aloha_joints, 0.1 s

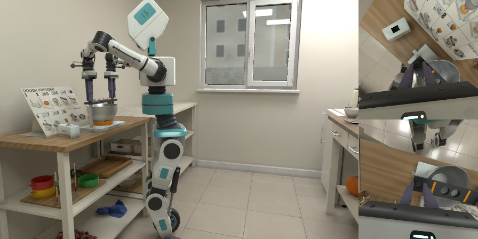R joints 117 51 -99 126 -69 90 -88, 339 -187 1058, 0 0 -100, 32 95 0, 30. L joints 120 16 -110 91 -61 80 96, 445 40 1057, 0 0 -100, 48 -88 0, 29. Torso joints 389. Base. Camera 109 1724 1189, -12 -98 -16, -99 12 0
[2.095, 0.275, -1.920, 1.591, -1.062, 1.395, 1.678, 0.23, 2.051, 0.886, -1.727, 2.200, -1.199, 1.578, -1.530, 0.24, 0.389, 0.000, 0.000, 0.000]

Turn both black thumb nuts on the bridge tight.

[2.045, 0.296, -1.854, 1.598, -1.118, 1.441, 1.238, 0.00, 2.085, 0.879, -1.765, 2.200, -1.194, 1.563, -1.065, 0.00, 0.389, 0.000, 0.000, 0.000]
